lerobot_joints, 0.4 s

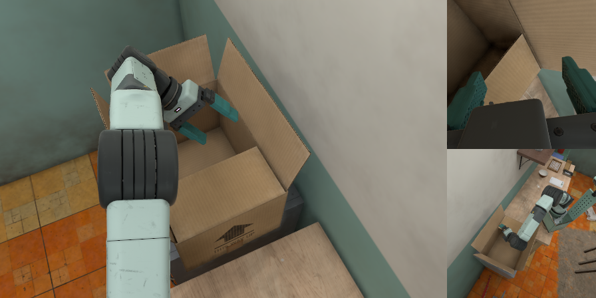R joints -17 51 18 72 -57 85 26, 563 86 1176, 14 -70 -70, 35 -63 70, 94. Camera 107 -134 1910, 47 21 -85, 36 -93 -3
{"j1.pos": -17.0, "j2.pos": 50.6, "j3.pos": 18.4, "j4.pos": 72.2, "j5.pos": -56.5, "j6.pos": 85.3, "j7.pos": 26.1, "grip.pos": 100}

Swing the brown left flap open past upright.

{"j1.pos": -16.6, "j2.pos": 51.5, "j3.pos": 17.9, "j4.pos": 72.5, "j5.pos": -55.3, "j6.pos": 86.6, "j7.pos": 26.9, "grip.pos": 100}
